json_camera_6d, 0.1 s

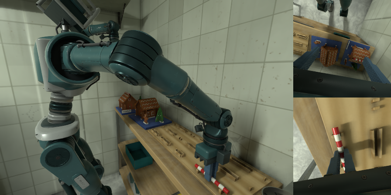R 213 262 440, 1 97 22, 90 -10 41, 11. L -219 -265 910, 0 98 22, -51 -19 84, 110. Base. Camera 385, 0 -98 -22
{"right": {"position": [0.213, 0.262, 0.440], "rotation": [-0.427, -0.199, 0.882, 0.904, -0.102, 0.414], "gripper": 0.011}, "left": {"position": [-0.219, -0.265, 0.910], "rotation": [-0.863, 0.110, -0.493, -0.505, -0.186, 0.843], "gripper": 0.110}, "base": [0.000, 0.000, 0.000]}

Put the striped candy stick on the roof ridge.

{"right": {"position": [0.211, 0.234, 0.442], "rotation": [-0.454, -0.196, 0.869, 0.891, -0.109, 0.441], "gripper": 0.000}, "left": {"position": [-0.219, -0.265, 0.910], "rotation": [-0.863, 0.110, -0.493, -0.505, -0.186, 0.843], "gripper": 0.110}, "base": [0.000, 0.000, 0.000]}
